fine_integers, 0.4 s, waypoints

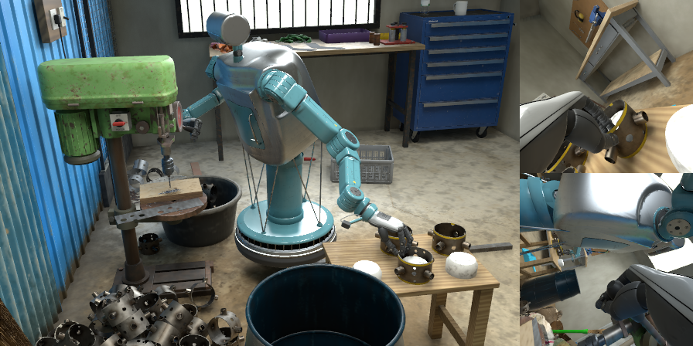R 312 -247 208, 47 72 -51, -29 67 68, 0, tips 13 49 121, 21 45 124, 3 50 126. L 97 782 70, -20 35 -92, 42 -82 -40, 5, tips 15 -34 125, 21 -52 125, 4 -57 125. Base. Camera 1140 1700 897, -47 -79 -38, -85 52 -4
31213,-24743,20784,-927,23185,10734,0,1276,4940,12106,2103,4472,12371,341,5008,12616,9735,78200,6986,-26662,-6462,1546,549,1492,-3422,12484,2078,-5215,12510,388,-5727,12475,0,0,0

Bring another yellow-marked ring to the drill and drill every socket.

30991,-25069,21000,-949,23187,10874,0,1702,6017,11672,1882,3327,11851,463,4060,12111,10914,77590,13220,-26636,-6788,1297,1697,1553,-3063,12437,2092,-6209,12515,388,-6306,12478,-4,3,0
